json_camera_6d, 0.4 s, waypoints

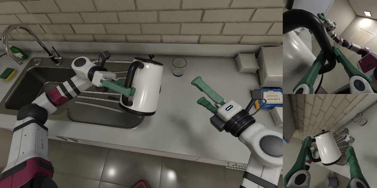R 182 -5 454, -45 -59 67, 43 52 74, 100. L -41 -9 480, 84 43 -33, -40 10 -91, 14. Camera 741, -12 -50 -86
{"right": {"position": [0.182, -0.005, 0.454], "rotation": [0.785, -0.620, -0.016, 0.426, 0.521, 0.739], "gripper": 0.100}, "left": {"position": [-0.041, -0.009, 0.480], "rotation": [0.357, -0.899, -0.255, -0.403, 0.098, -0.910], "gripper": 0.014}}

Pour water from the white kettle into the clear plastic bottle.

{"right": {"position": [0.181, -0.003, 0.450], "rotation": [0.784, -0.620, -0.018, 0.427, 0.519, 0.741], "gripper": 0.100}, "left": {"position": [-0.042, -0.008, 0.475], "rotation": [0.348, -0.895, -0.278, -0.410, 0.121, -0.904], "gripper": 0.000}}
